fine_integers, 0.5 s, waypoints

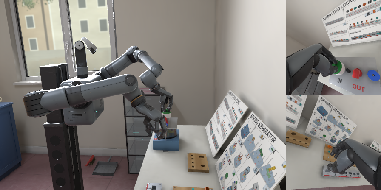R 461 -412 212, 0 0 -100, 89 -46 0, 30, tips 17 24 123, 26 69 124, 6 70 124, -13 40 67. L 525 -10 200, 2 0 -100, -85 -53 -2, 8, tips 17 -32 124, 24 -55 125, 6 -58 125, -13 -42 57. Base. Camera 479 -1294 573, -7 97 -22, 100 6 -5
46122,-41215,21189,26761,16378,-23,2987,1719,2354,12334,2558,6949,12435,560,7033,12435,-1308,3995,6668,52463,-1001,19993,-27420,15112,-210,753,1661,-3248,12355,2422,-5539,12519,560,-5763,12483,-1344,-4175,5719,0,0,0

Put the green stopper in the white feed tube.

46130,-41212,21191,26761,16377,-25,2998,1716,2359,12334,2560,6911,12436,560,7071,12428,-1326,3988,6620,52472,-999,19957,-27422,15114,-208,2803,1654,-2447,12357,2549,-6816,12510,560,-6883,12480,-1343,-3975,6374,1,0,2
